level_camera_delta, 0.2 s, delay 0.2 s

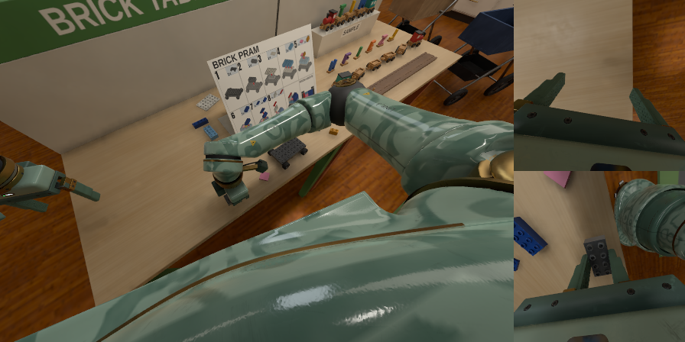R -68 499 188, -1 100 0, 51 0 -86, 31. L -464 405 135, 0 100 -1, -97 0 -23, 110. Base. Camera 555, 0 88 48, 100 0 0

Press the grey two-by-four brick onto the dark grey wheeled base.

R501468500500500500490 L500500500 B500500500
